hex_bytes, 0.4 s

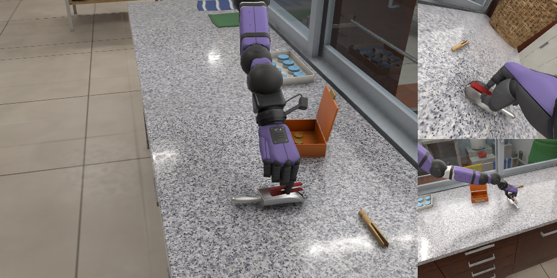R 154 604 788, 2 100 -8, 19 -9 -98, 0, tips 15 39 121, 17 60 122, 7 33 76, -8 29 69, -17 31 60. Base. Camera 1564, -1 52 85, 100 2 0

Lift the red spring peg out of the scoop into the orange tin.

9875C96227A67F66E5FFF8008008008047EF7FE8017FE7D18047FC7CD7F48007F8800800800
